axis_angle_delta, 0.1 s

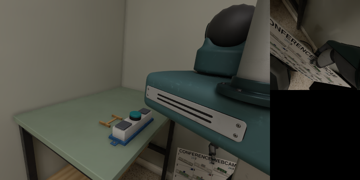R 174 -419 541, -34 36 -87, 52 -70 -49, 0, tips 16 40 124, 21 52 125, 7 53 124. Base. Camera -107 387 1133, 79 -55 -26, -55 -83 8

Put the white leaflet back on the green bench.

position: -0.9 1.0 2.0; rotation: 0.23 0.10 -0.97 0.5; thumb: 0.5 3.5 -2.0; index: -0.2 -2.5 -1.4; middle: -0.2 -1.1 -0.6
base: 0.0 0.0 0.0
